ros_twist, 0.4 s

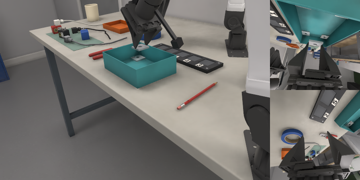R 347 -311 117, 30 16 -94, 1 98 17, 75. L 365 -55 95, 50 -43 -75, 65 76 0, 39. Camera 188 620 323, 26 -83 -49, -96 -26 -8

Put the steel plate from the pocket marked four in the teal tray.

right_twist: {linear: {x: 0.000, y: 0.000, z: 0.000}, angular: {x: 0.00, y: 0.00, z: 0.00}}
right_gripper: {position: 0.075}
left_twist: {linear: {x: 0.004, y: 0.004, z: -0.011}, angular: {x: 0.00, y: 0.00, z: 0.00}}
left_gripper: {position: 0.029}
